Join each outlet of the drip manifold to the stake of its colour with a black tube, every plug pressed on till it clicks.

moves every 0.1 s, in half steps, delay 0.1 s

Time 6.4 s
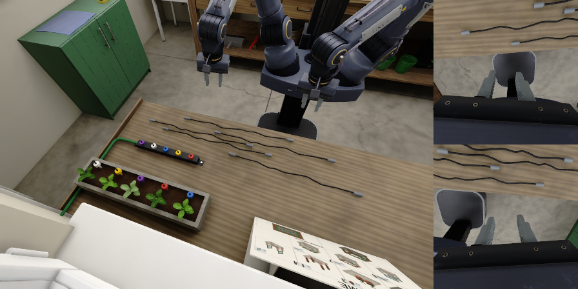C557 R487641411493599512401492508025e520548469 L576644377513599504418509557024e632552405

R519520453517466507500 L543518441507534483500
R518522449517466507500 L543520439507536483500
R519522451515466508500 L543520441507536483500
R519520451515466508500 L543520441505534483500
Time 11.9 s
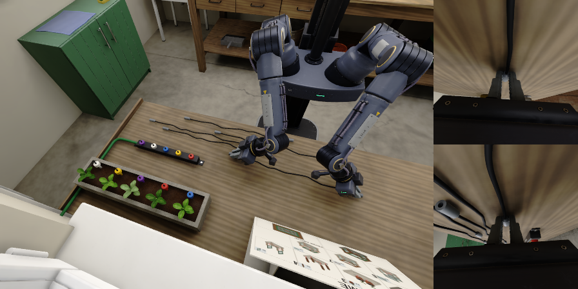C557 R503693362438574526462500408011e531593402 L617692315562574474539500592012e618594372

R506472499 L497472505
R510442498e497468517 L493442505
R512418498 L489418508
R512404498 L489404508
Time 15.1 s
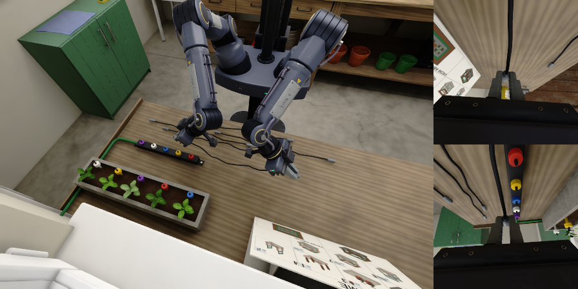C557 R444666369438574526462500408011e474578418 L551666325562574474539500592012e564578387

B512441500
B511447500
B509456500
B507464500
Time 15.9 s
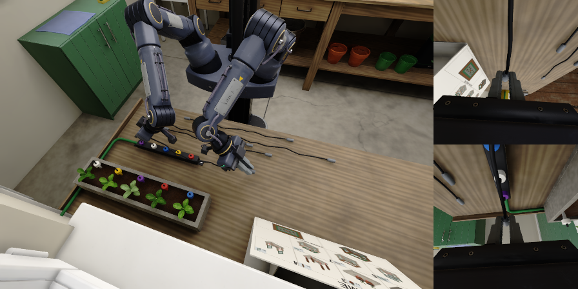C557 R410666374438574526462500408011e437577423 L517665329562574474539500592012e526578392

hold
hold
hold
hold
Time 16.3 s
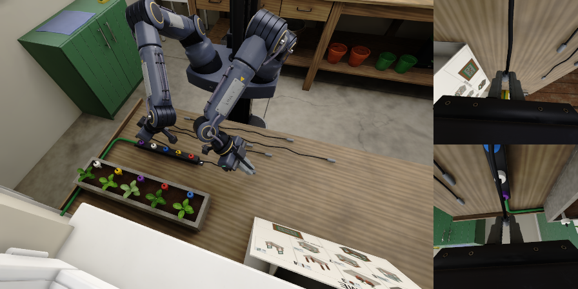C557 R410666374438574526462500408011e437578423 L518666329562574474539500592012e527578392

hold
L500498502
R500490500497502496500 L495494505498498502500
R497482496493502493500 L489488510499496506500
R494468489488504488500 L478482516498492512500
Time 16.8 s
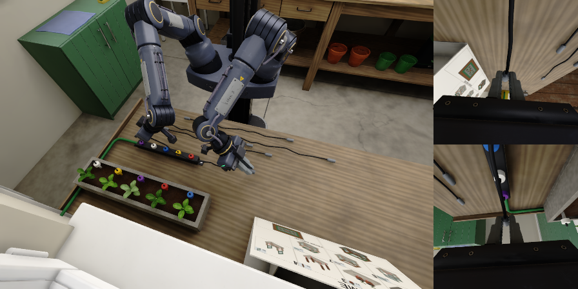C557 R410664373440576525461499408011e436576424 L516665330561575474538501593012e527577393

R494458485485508484500 L469476521495490519500
R491446479480510477500 L457472525494486523500
R488440476476510473500 L450470530494484527500
R487436472473512472500 L446470533494482529500
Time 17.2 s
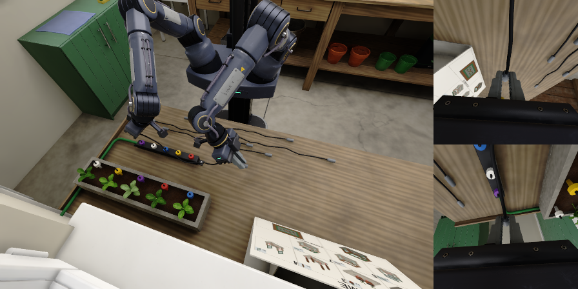C557 R408654369455587517455494411011e430571431 L508659334550583476528511595012e529572396

R489440471475512471500 L446470533494482529500
R487444470476512473500 L444474533493480531500
R485454470478510475500 L442478533493480531500
R487466470480508477500 L443484535493480531500
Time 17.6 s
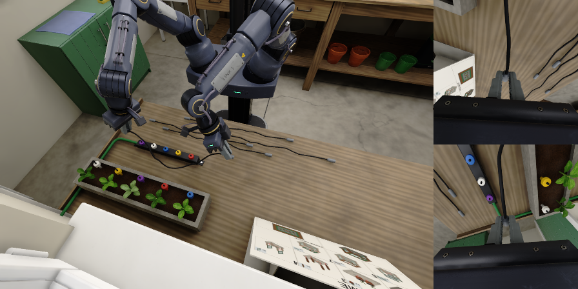C557 R405643362474596504446489417011e424569436 L496654341534591477511520597012e531567399

R487474468480508479500 L441486538493480531500
R485482468483508482500 L437490540493480533500
R485486468483508482500 L437492540493480533500
R487490466483508482500 L437494540493480533500
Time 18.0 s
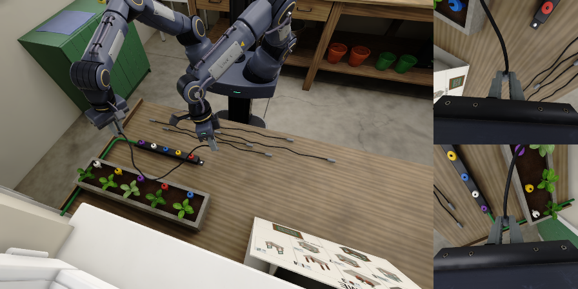C557 R402639355488599494439488422011e420572436 L483652348516596476491526596012e532563403

R485490466483508482500 L437492540493480533500
R487490466485506484500 L437492540491480534500
R485490468485506484500 L439492540491480534500
R487488468483506482500 L437492540493480533500
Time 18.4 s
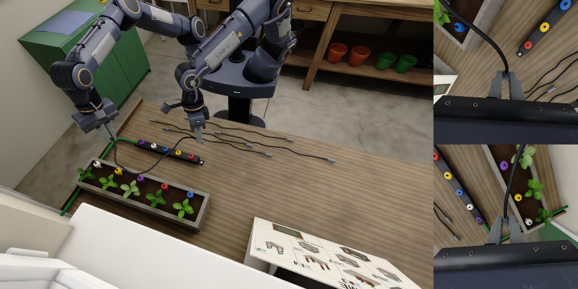C557 R399637347500599483434487426011e416578434 L469651356497595470470527591012e532559409

R485488468483508482500 L439492540493480533500
R487488466485508484500 L439492538493480533500
R485490468483508482500 L441492538491480534500
R487498472483508480500 L446500531491480534500
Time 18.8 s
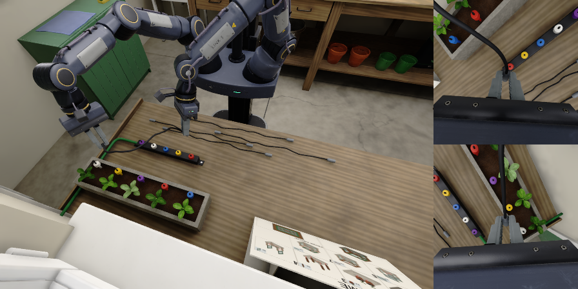C557 R396635341510596474429488431011e414583432 L457650363481592465454523585012e530557413

R488508478480508479500 L453510524491480534500
R493526483479510479500 L465528511493480531500
R496540488478510477500 L476540502492480530500
R499550496476510473500 L485552494492480530500
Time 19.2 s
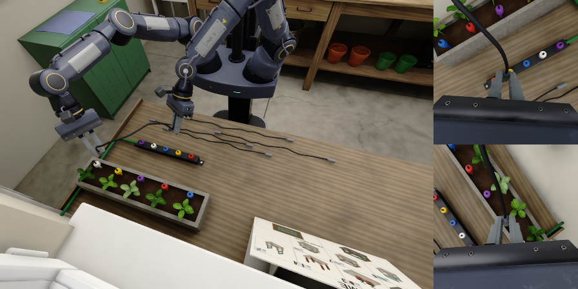C557 R394640336524588458422491438011e407588435 L447655366466582454435515575011e519556423

R500558500473512472500 L488562490495482531500
R501558504476512473500 L492562489494484527500
R500556502480510477500 L496556488494484525500
R500552502483508480500 L496548488493486521500
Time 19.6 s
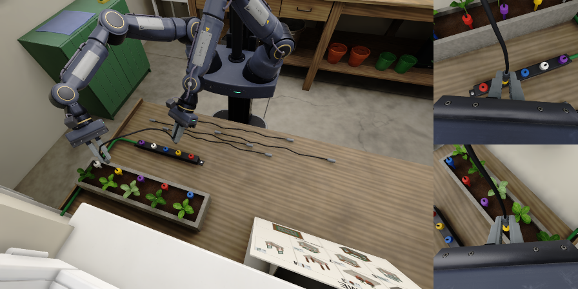C557 R393651336535575443417497445011e398592442 L445667364458573447426505567011e501562437

R502542502488506488500 L498538488494492515500e429580552
R502530502493502493500 L501530494497496509500
R504520501 L504520499
L504508499
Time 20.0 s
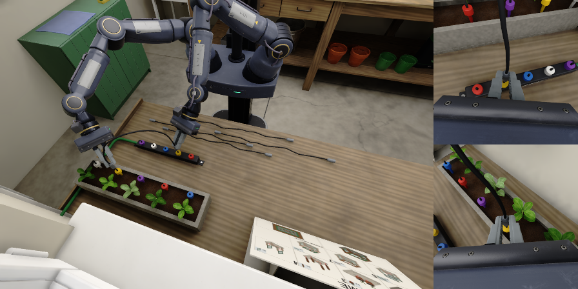C557 R393660336539567437415500448011e392600446 L445675362454567442422500562011e484579450

hold
R502498502
hold
hold
hold
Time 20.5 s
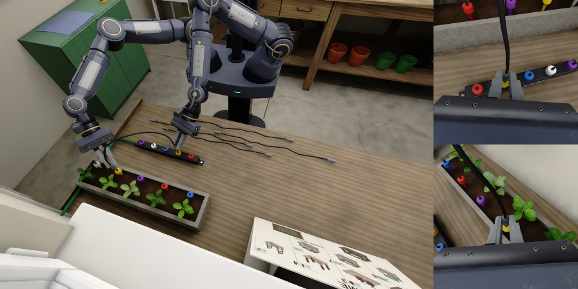C557 R393660336539567437415500447011e392600445 L445675362454568442422500563011e484580450

R504496501
L504500501
R504496499
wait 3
R503502504 L502500502
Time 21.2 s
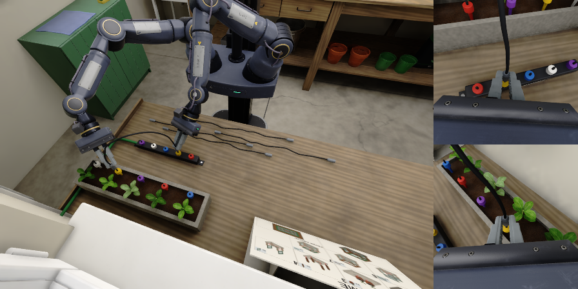C557 R393660335539567437415500447011e392600445 L445676362454568442422500563011e484580450

R503508504500502500500 L502504502
R503512504 L500510502
R503514504 L500514502
R502514502 L502514502
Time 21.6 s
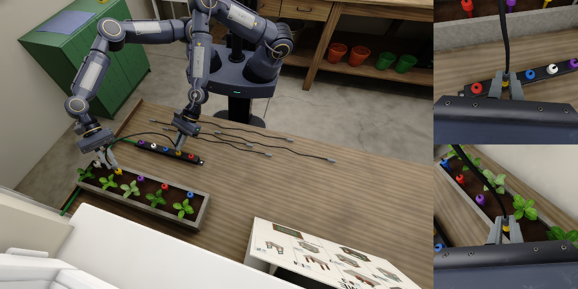C557 R393662336539567437414500448011e392600446 L445677362454568442422500562011e483581450

R502514502 L504512499
L504508499
hold
R502504502 L502506502
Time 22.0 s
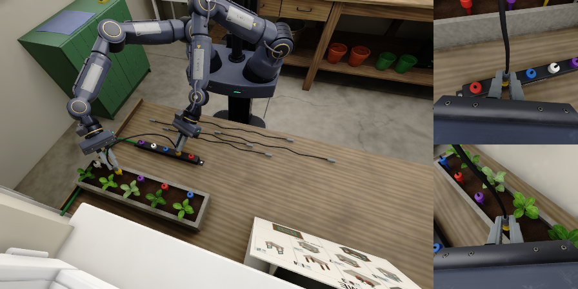C557 R393664336539567436414500448011e391602445 L445679362453567442422500563012e481583450

hold
R502506502 L502508502
R502514502 L504516501
R503526504 L504524501
R501538504 L502534502
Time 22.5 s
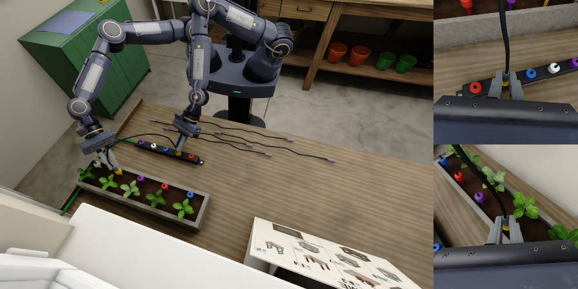C557 R393664336538566436414500448011e391603446 L445679362453566442422500562012e480585451

R501548504 L502542502
R501546504 L502542502
R503542504 L502536502505500495500
R503540504 L502534502
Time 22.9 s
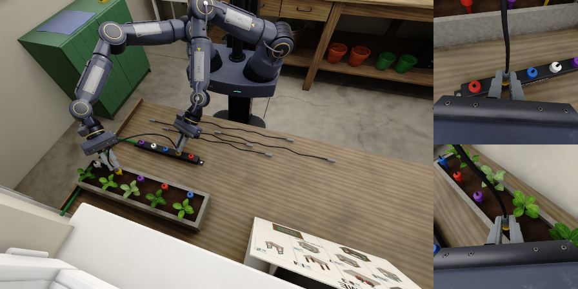C557 R393666336539564434414499449012e390605446 L445680362452564440422500562012e478589453

R503534504 L502530502
R503520504 L502520502
R502508502 L502510500
R502504502 L502508500505500495500e506490487
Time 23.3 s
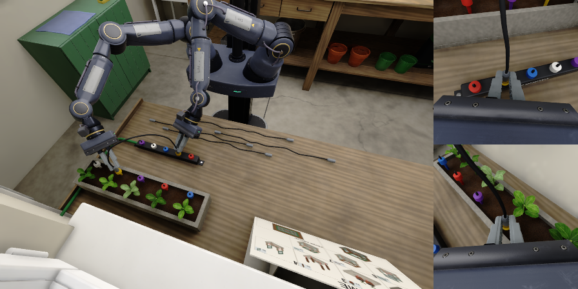C557 R393666336539565435414500449011e391604446 L445680362453565441422500562012e480586452

hold
hold
hold
R503504504502500502512 L500506500502500498512
